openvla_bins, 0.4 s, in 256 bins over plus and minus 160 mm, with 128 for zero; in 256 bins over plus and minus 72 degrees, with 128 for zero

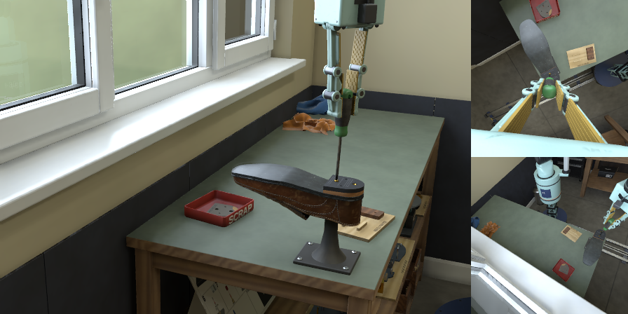R 224 -110 1291, -1 95 30, 84 -15 52, 31. Base. Camera 1429, 2 -95 -31

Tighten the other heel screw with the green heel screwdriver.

126 128 128 127 187 147 0 128 128 128
